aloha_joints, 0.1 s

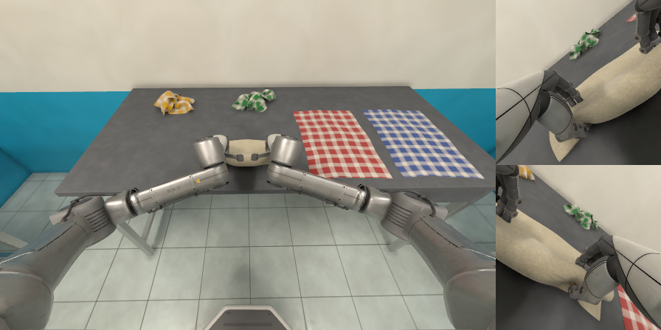R joints 43 33 -60 105 7 -78 73, 681 -88 826, 21 0 -98, 98 1 21, 27, tips 15 30 134, 25 73 135, 7 73 135, -12 72 131. L joints 41 32 -58 106 5 -79 72, 676 92 825, 21 0 -98, -98 -1 -21, 40, tips 14 -25 134, 25 -81 135, 7 -83 135, -11 -81 132. Torso joints 690. Base. Head 0 48. Camera 134 0 1387, 67 0 -75, 0 -100 0
[0.716, 0.561, -1.014, 1.844, 0.095, -1.373, 1.262, 0.39, 0.014, -0.025, 0.134, 0.025, -0.081, 0.135, 0.007, -0.083, 0.135, -0.011, -0.081, 0.132, 0.748, 0.573, -1.047, 1.832, 0.116, -1.357, 1.276, 0.26, 0.015, 0.030, 0.134, 0.025, 0.073, 0.135, 0.007, 0.073, 0.135, -0.012, 0.072, 0.131, 0.690, 0.000, 0.000, 0.000, 0.001, 0.838]

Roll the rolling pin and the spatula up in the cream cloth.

[0.716, 0.561, -1.014, 1.843, 0.095, -1.372, 1.262, 0.22, 0.014, -0.031, 0.133, 0.025, -0.077, 0.135, 0.007, -0.079, 0.135, -0.011, -0.076, 0.132, 0.748, 0.572, -1.048, 1.829, 0.116, -1.354, 1.275, 0.12, 0.016, 0.041, 0.131, 0.024, 0.068, 0.134, 0.006, 0.070, 0.134, -0.012, 0.070, 0.131, 0.690, 0.000, 0.000, 0.000, -0.001, 0.837]
